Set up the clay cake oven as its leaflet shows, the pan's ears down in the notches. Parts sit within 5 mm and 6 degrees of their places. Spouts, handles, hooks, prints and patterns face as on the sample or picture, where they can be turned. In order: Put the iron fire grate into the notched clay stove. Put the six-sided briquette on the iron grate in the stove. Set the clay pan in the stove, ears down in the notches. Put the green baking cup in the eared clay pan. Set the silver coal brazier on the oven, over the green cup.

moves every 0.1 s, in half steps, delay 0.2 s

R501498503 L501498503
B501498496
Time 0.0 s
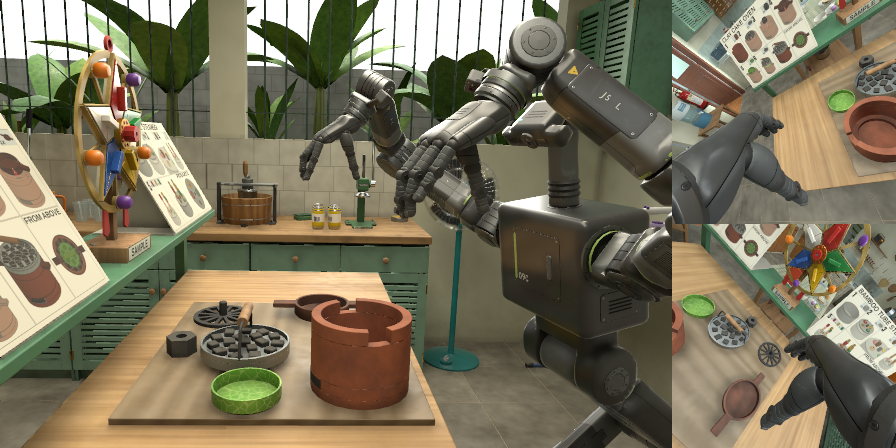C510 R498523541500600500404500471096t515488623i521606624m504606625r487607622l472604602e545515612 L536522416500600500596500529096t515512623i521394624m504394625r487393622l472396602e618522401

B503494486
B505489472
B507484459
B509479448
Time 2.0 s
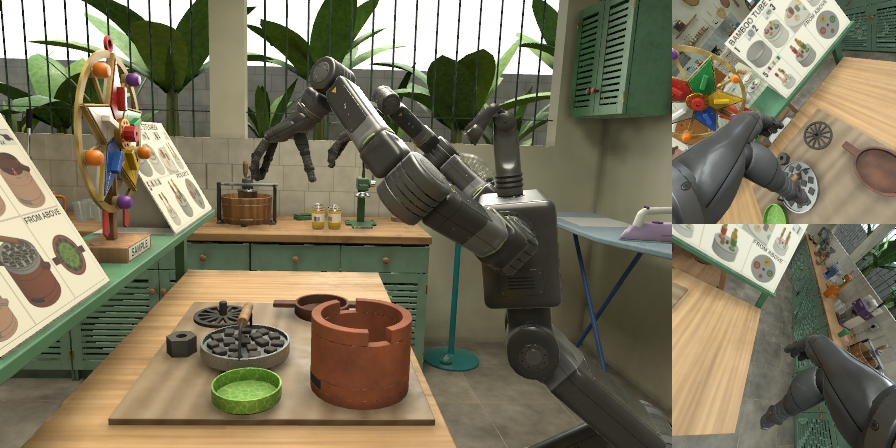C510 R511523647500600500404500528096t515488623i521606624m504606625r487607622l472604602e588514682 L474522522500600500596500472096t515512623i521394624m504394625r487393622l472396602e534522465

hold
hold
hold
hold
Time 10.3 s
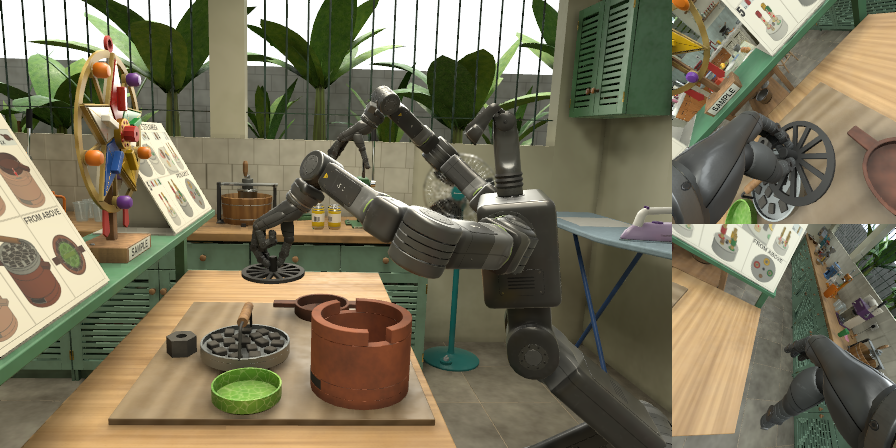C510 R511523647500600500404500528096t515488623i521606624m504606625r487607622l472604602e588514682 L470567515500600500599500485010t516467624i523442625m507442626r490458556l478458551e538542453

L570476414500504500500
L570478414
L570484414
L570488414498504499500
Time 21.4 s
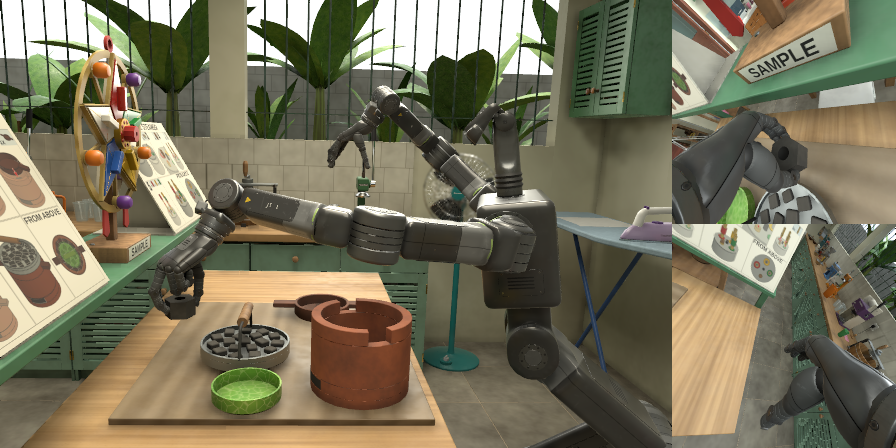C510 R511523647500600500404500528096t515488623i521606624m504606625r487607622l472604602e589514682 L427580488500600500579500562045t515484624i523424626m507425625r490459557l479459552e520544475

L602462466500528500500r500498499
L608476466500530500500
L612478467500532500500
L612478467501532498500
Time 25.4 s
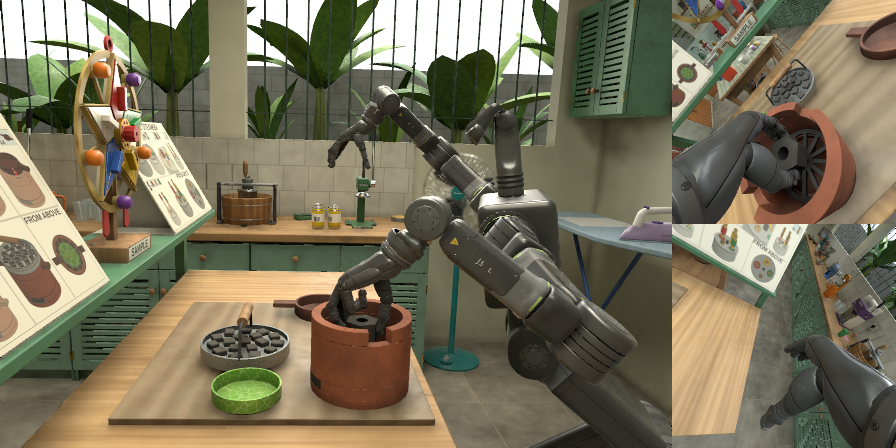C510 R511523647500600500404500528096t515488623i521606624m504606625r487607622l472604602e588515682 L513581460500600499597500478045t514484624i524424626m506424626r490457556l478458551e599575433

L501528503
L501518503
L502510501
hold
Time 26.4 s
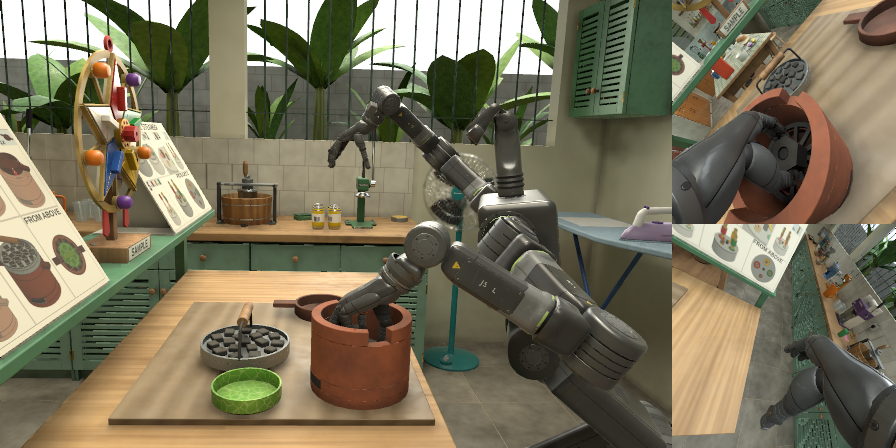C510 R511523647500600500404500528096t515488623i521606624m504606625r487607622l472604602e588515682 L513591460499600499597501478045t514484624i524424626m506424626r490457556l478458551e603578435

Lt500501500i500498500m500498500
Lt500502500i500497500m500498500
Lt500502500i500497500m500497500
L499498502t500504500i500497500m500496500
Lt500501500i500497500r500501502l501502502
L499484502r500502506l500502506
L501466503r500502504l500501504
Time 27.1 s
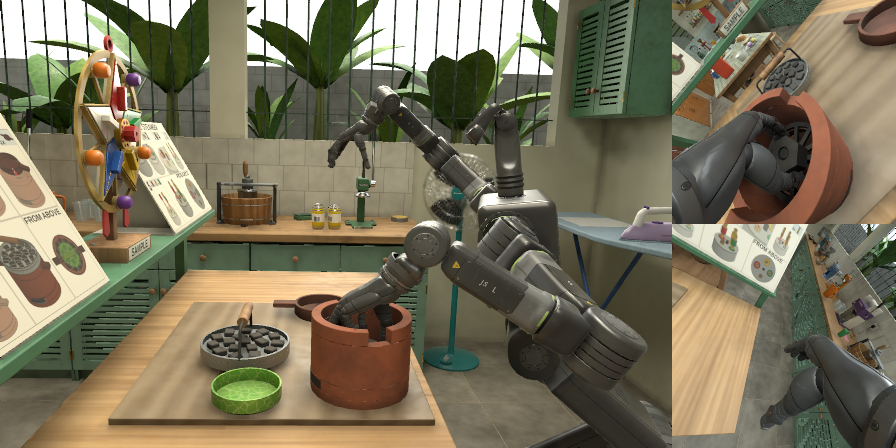C510 R511523647500600500404500528096t515488623i521606624m504606625r487607622l472604602e588515682 L513591460499600499597500478053t514489624i524420626m506420626r490457556l478458551e603578435

L501438503t501499500r500503504l500501503e471486493
L501414503t501500500i500499500m500499500r500502504l500500502e457480490
L494396511t500506500i500494500m500493500e434466489
L489394526501498498500t500509500i500491500m500491500l501500502e423452490
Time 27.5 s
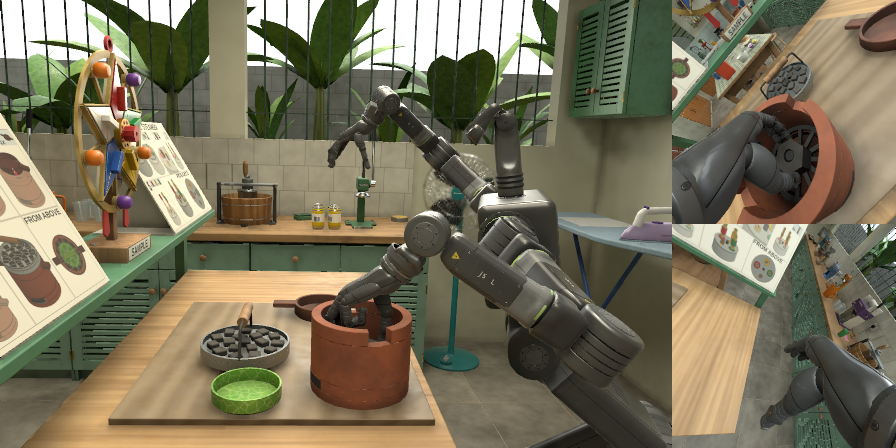C510 R511523647500600500404500528096t515488623i521606624m504606625r487607622l472604602e588515682 L513587460499600499597500478055t514489624i524418626m506418626r490459561l478460556e600576434

L476422555501496498500r500499501e425450492
L461460586501494498500r500499501l500500502
L453492607500492500500r500499501
L449502612500490500500r500500501l500500501
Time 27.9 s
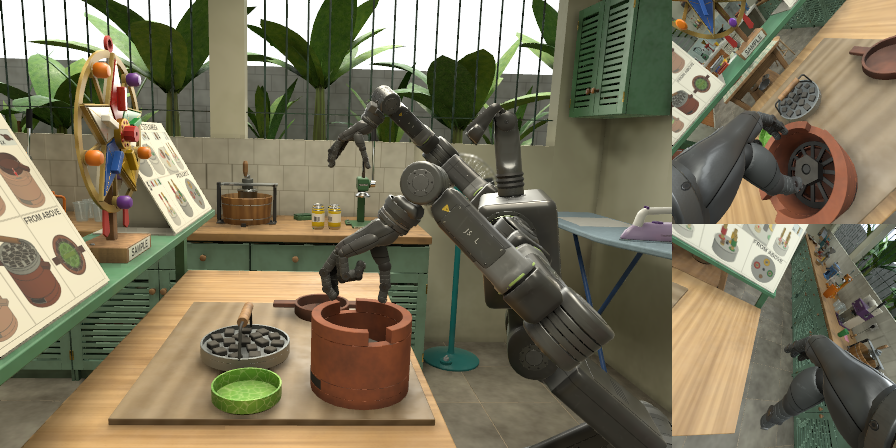C510 R511522647500600500404500528096t515488623i521606624m504606625r487607622l472604602e588515682 L511566465500600500598500479071t515496624i524410626m506410626r490461565l479461558e587568432

L451506612500490500500
L451512610502492501500
L452520608501492503500
L453528607501490503500
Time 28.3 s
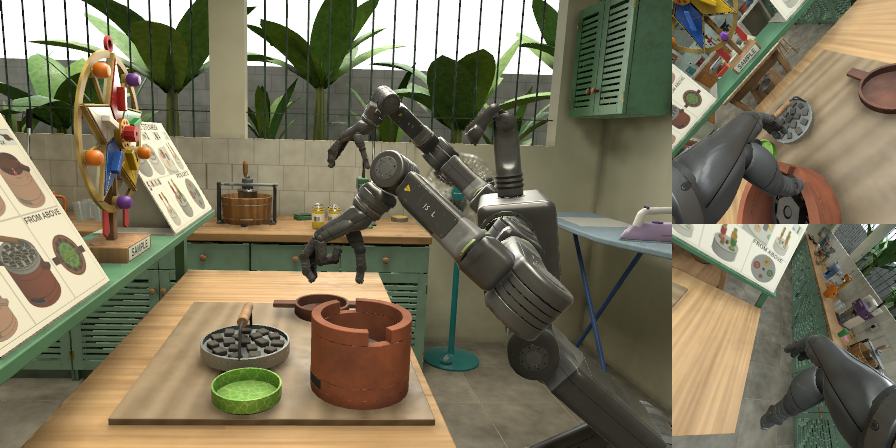C510 R511523647500600500404500528096t515488623i521606624m504606625r487607622l472604602e588515682 L501566486501600500599499485073t515498624i524409626m506409626r490460566l478461560e571557433

L455534605500490500500e414456545
L453538605500490500500e414456552
L454540603499490502500
L456542603501492503500
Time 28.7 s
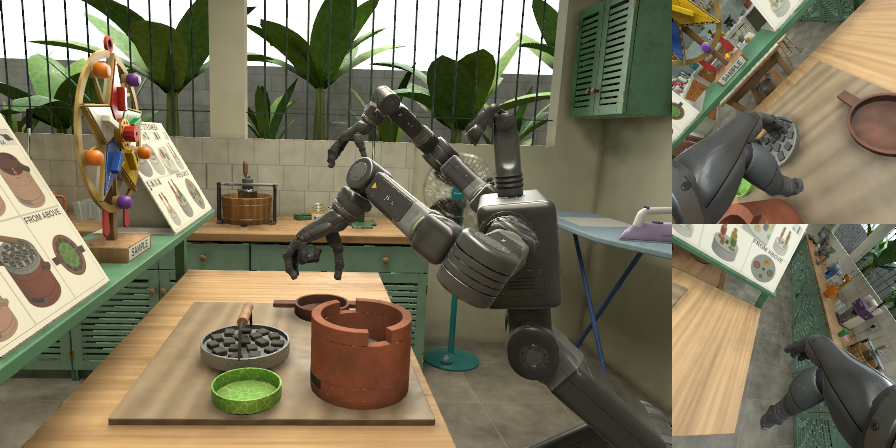C510 R511523647500600500404500528096t515488623i521606624m504606625r487607622l472604602e588515681 L491571508501600500600499491073t515498624i524409626m506409626r490460566l479461560e553547441

L456540603501492503500
L456540601502490501500
L458540598500490500500
L460542590500492500500e437498585
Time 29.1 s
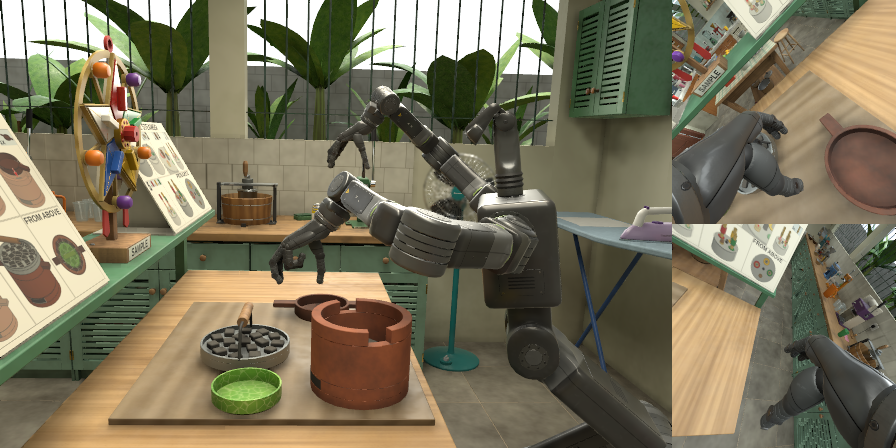C510 R510523647500600500404500528096t515488623i521606624m504606625r487607622l472604602e588515682 L481580529500600500600500498073t515498624i524409626m506409626r490460566l479461560e535541455

L473542565e459500560
L486542536501498503500
L496528511
hold
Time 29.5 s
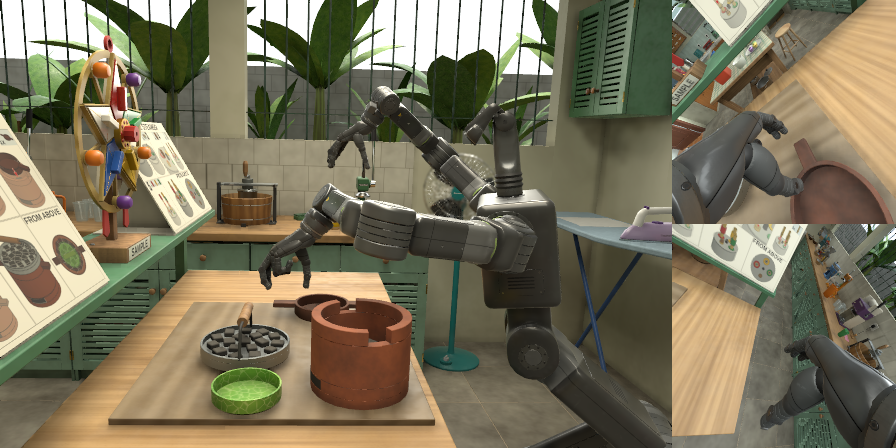C510 R511523648500600500404500528096t515488623i521606624m504606625r487607622l472604602e588515682 L473589546501600500600499503073t515498624i524409626m506409626r490460566l479461560e523541471

hold
hold
L502498501
hold
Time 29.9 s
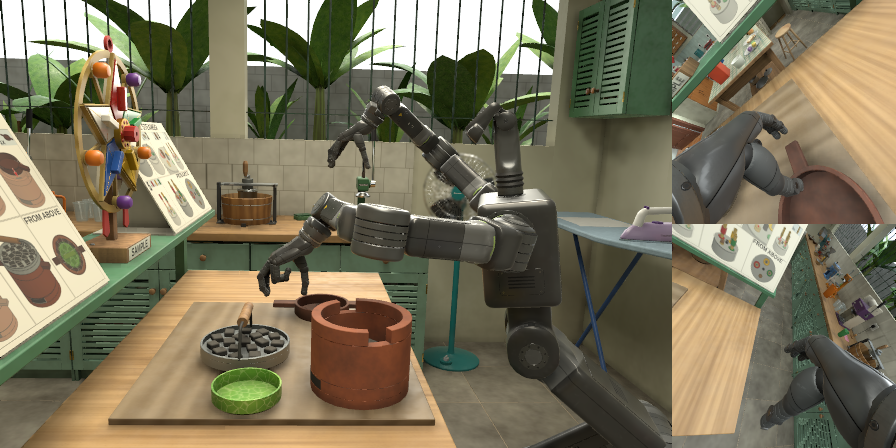C510 R511523647500600500404500528096t515488623i521606624m504606625r487607622l472604602e588514682 L472593548500600500600500503073t515498624i524409626m506409626r490460566l479461560e522542473

L503498499
hold
hold
L503498499
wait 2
L502508501
L502518501t500497500i500502500m500502500
L502526501t500495500i500504500m500505500
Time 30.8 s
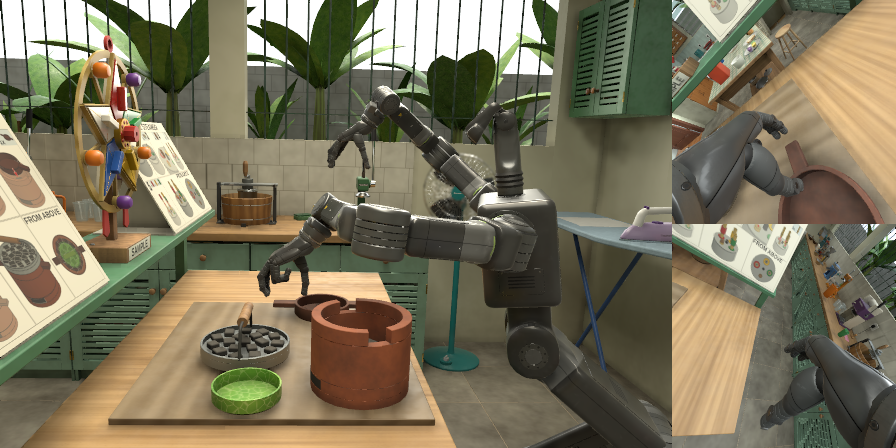C510 R511523647500600500404500528096t515488623i521606624m504606625r487607622l472604602e588514682 L472593548500600500600500503073t515498624i524409626m506409626r490460566l479461560e522542472

L500526500t500495500i500504500
L500522500t500495500i500504500m500505500
L502518501t500496500i500504500m500505500
L502510501t500496500i500504500m500505500
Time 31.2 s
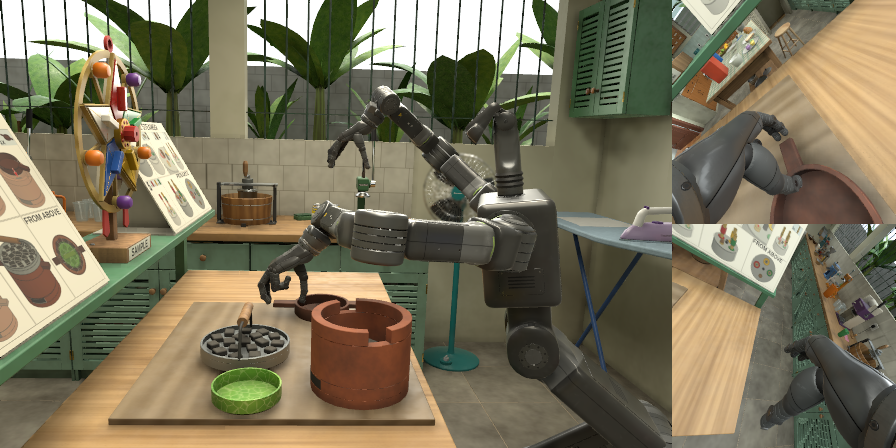C510 R511523647500600500404500528096t515488623i521606624m504606625r487607622l472604602e588514682 L472599548500600500600500503064t515493624i524413626m506414626r490460566l479461560e521544473

Lt500496500i500505500m500506500
Lt500496500i500505500m500506500
Lt500501500i500505500m500501499
Lt500499500i499500500m500502499
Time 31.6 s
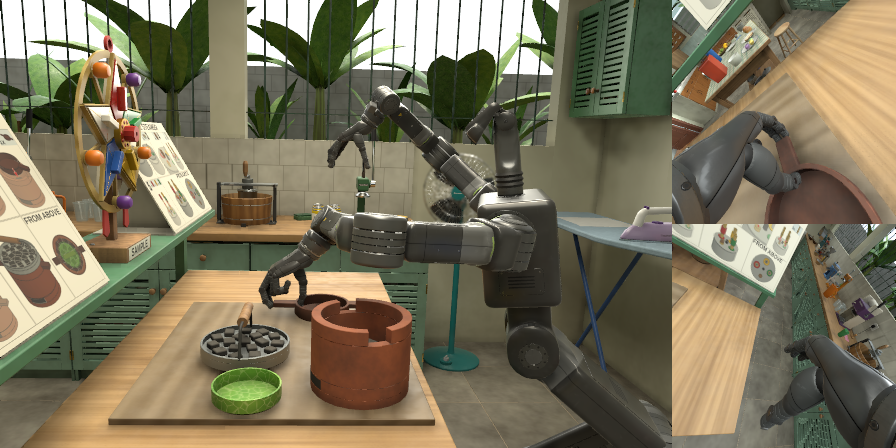C510 R511523647500600500404500528096t515488623i521606624m504606625r487607622l472604602e588514682 L472601548500600500600500503055t515489624i524418626m506419626r490460566l479461560e521546473

Lt501488499i499504499m500506498r500500499l500500499
Lt501476497i499509499m500511498r500500497l501500497
Lt502469494i499514498m500515496
Lr500500497l501499497
L503486499t502470494i499515498m499516496r500500497
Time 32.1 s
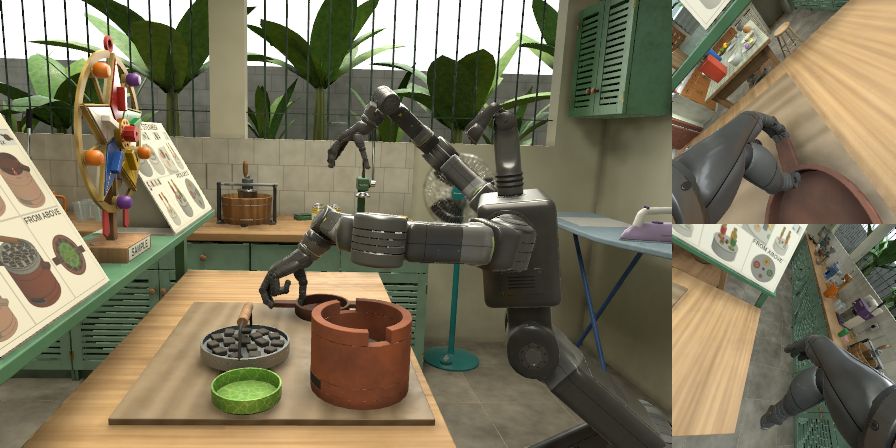C510 R511523647500600500404500528096t515488623i521606624m504606625r487607622l472604602e588514682 L472601548500600500600500503052t515488624i524420625m506420625r490460565l479461558e521546473

L503464497500502500500r500500497l500500498
L508436490500508500500r500500497l500500498
L514412477500520500500
L520402464499530497500r500499497l500499498e536468453
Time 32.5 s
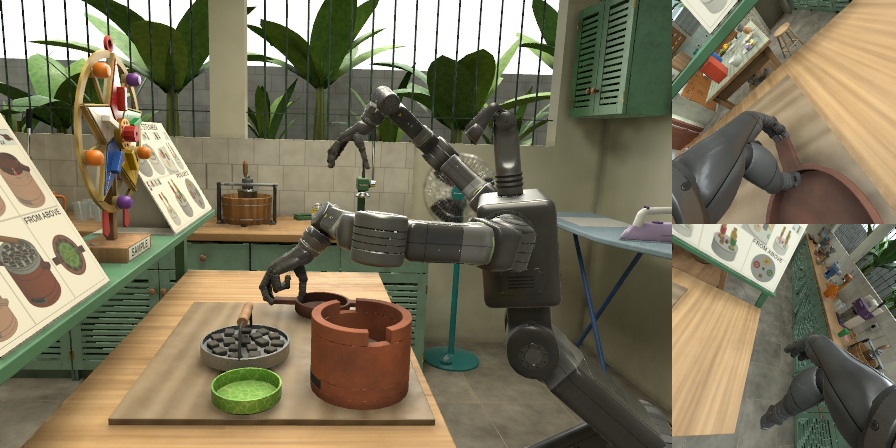C510 R510523647500600500404500528096t515488623i521606624m504606625r487607622l472604602e588515682 L472597547500600500600500502051t515488625i524421625m506421625r491460561l479460555e521545472

L523404455499536497500e543474447
L527410450501540498500e550486445
L530414447501542498500t501469493r499499499l500499498e550496445
L531420443499542497500e548500450
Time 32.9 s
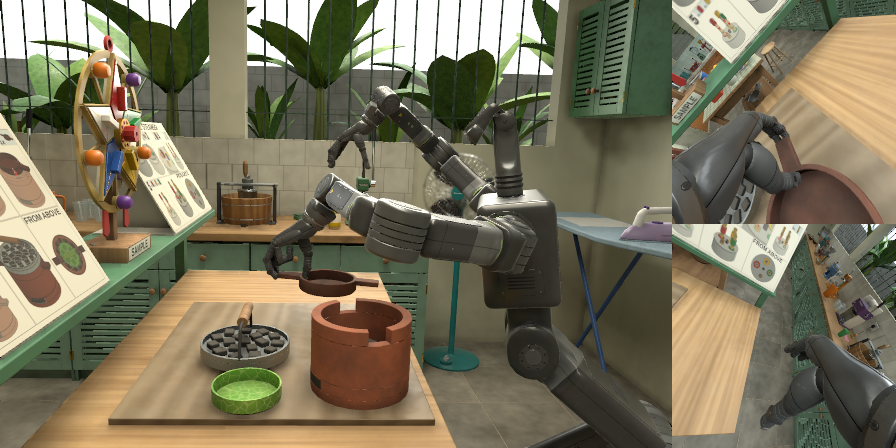C510 R511523647500600500404500528096t515488623i521606624m504606625r487607622l472604602e588515682 L476579540500600500598500482051t515488625i524421625m506421625r491459558l479459553e528539464

L535428438499542497500e549504453
L537442430499542496500r500499499e551510453
L542458423499542497500
L546476418499542497500
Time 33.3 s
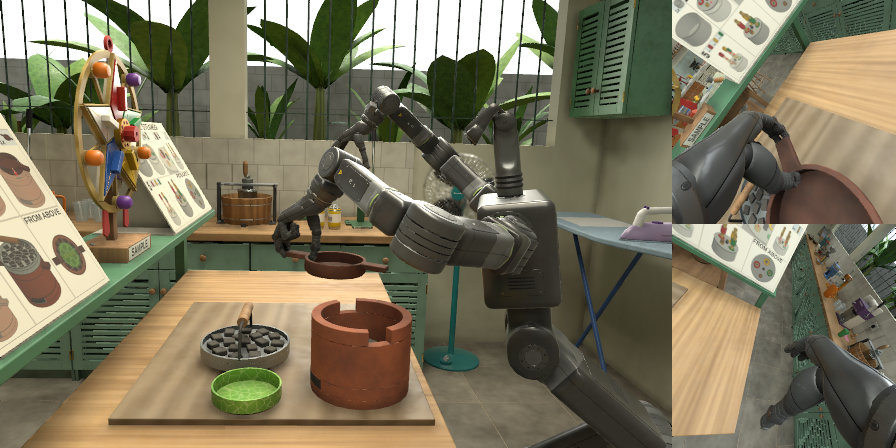C510 R511523647500600500404500528096t515488623i521606624m504606625r487607622l472604602e588515682 L481566530500600500590500457051t515488625i524421625m506421625r490459557l478458551e539540452

L549490413499542497500
L547496412497542497500
L547498412497542497500
L549496413497542497500
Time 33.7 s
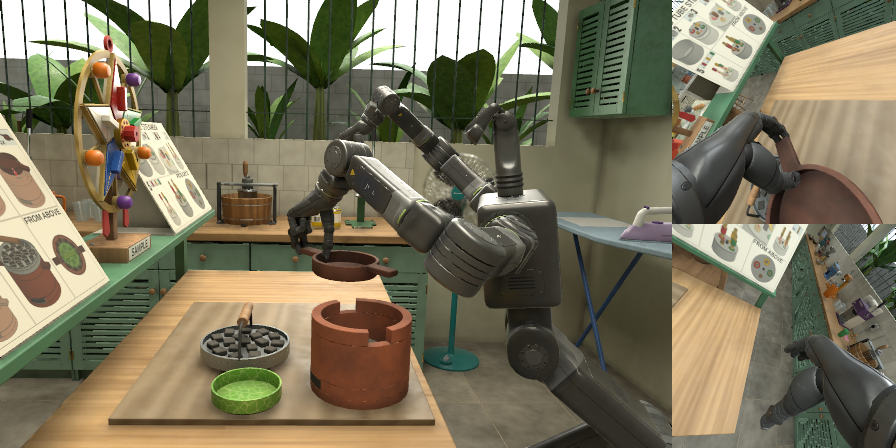C510 R511523647500600500404500528096t515488623i521606624m504606625r487607622l472604602e588515682 L491560511501600500572500430051t515488625i524421625m506421625r490458556l478458551e551545442

L550496411497542497500
L549496413496540499500
L546500418496538499500
L536508436496532499500
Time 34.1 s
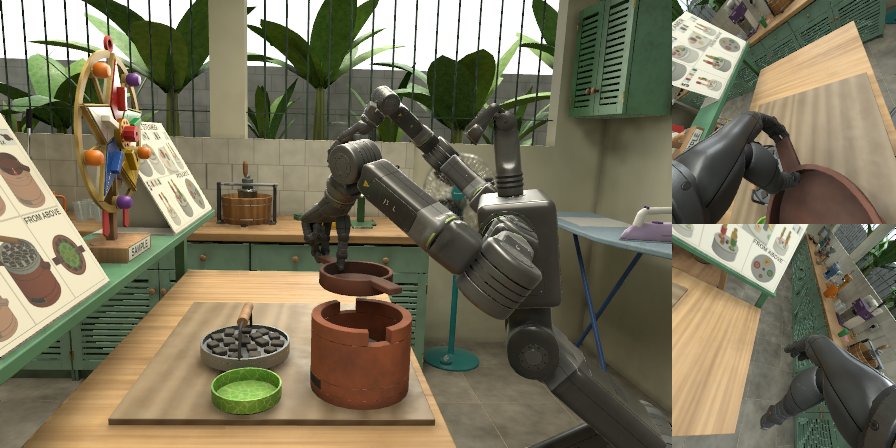C510 R511523647500600500404500528096t515488623i521606624m504606625r487607622l472604602e588515682 L500560493501600499549499413051t515488625i524421625m506421625r490458556l478458551e563551436

L523522461497520497500
L512524483497510497500
hold
hold
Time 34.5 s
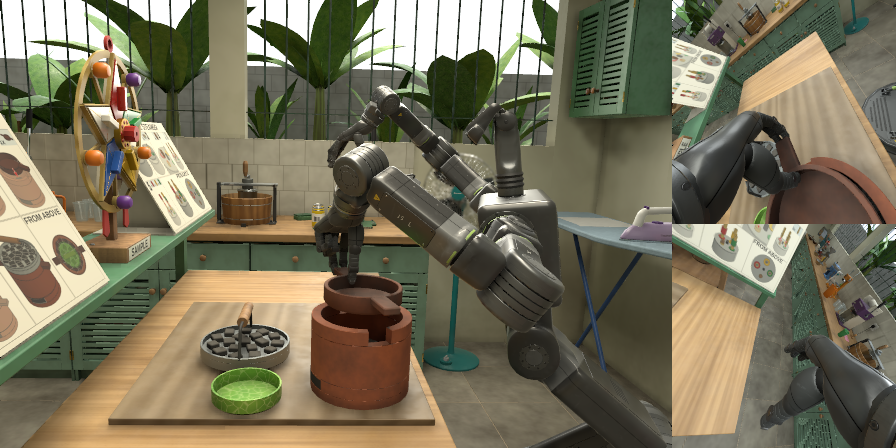C510 R511523647500600500404500528096t515488623i521606624m504606625r487607622l472604602e588515682 L507564481501600498532498405051t515488625i524421625m506421625r490458556l478458551e570555434

L501496503
hold
L501498503
L501504503496500499500
L501512504
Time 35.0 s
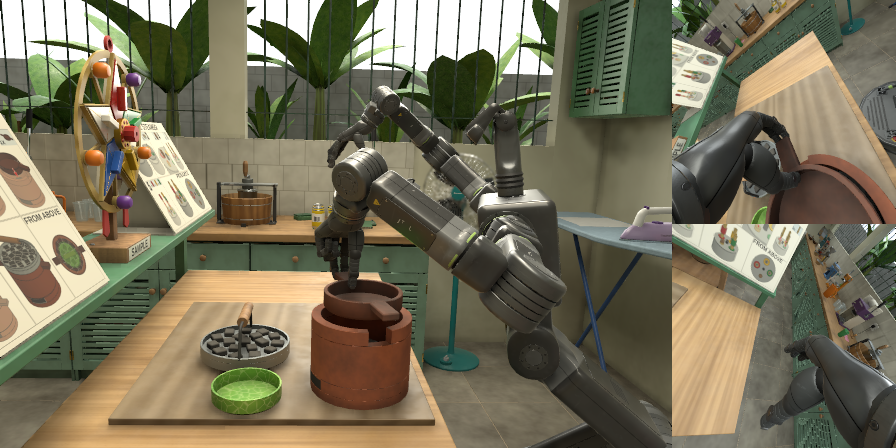C510 R511523647500600500404500528096t515488623i521606624m504606625r487607622l472604602e588515682 L507565481501600498531498405051t515488625i524421625m506421625r490458556l478458551e571555433

L501520503
L501522503
L502522501
L504520501
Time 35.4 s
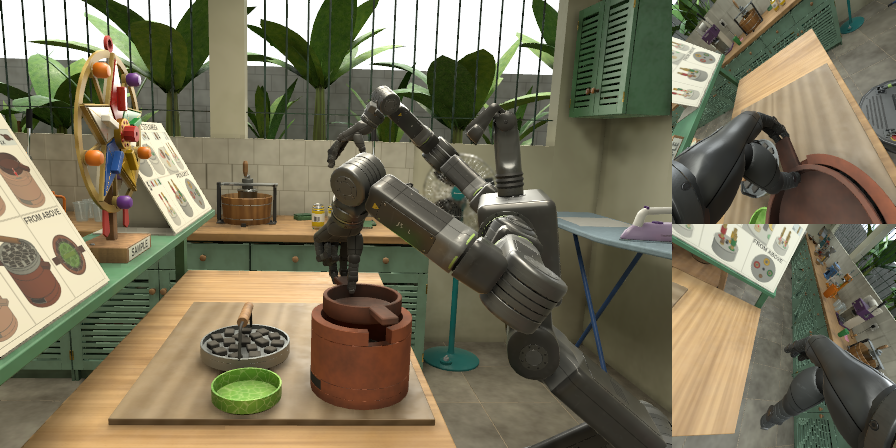C510 R511523647500600500404500528096t515488623i521606624m504606625r487607622l472604602e588515682 L506568481502600497531497405051t515488625i524421625m506421625r490458556l478458551e572556433

L504518501e508510496
L503518503t501470493i499514498m500514497r500499500e507510498
L501520503e507508498
L501518503e508504496
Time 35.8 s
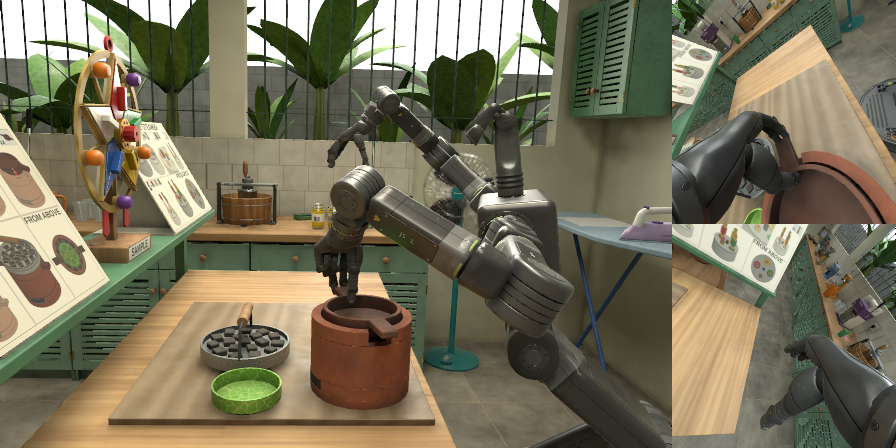C510 R511523647500600500404500528096t515488623i521606624m504606625r487607622l472604602e588515682 L506572481502600497531497405051t515488625i524421625m506421625r490458556l478458551e574557433

L502516501e508502496
L502514501e505502497
Le503502499
hold
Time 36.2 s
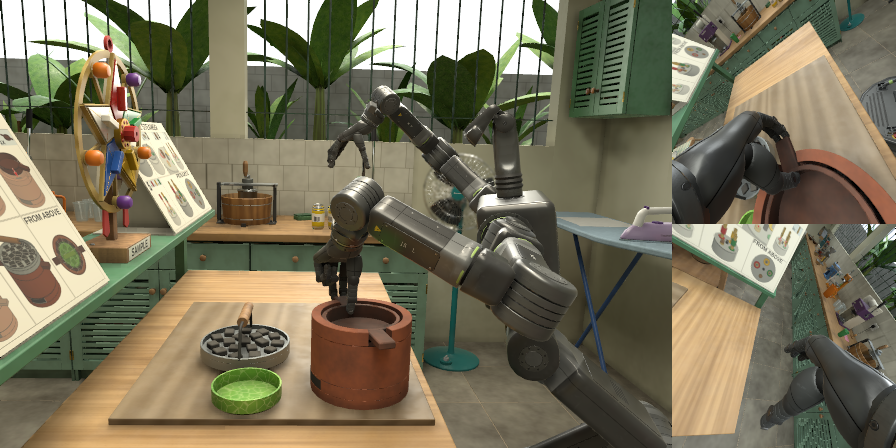C510 R511523647500600500404500528096t515488623i521606624m504606625r487607622l472604602e588515681 L506578481502600497531497405051t514488624i524421625m506421625r490457556l478458551e575558432

hold
hold
Lt501477496i499510499m499511498
Lt500492500i500504500m500504500
Lt500501500i500499500m500499500
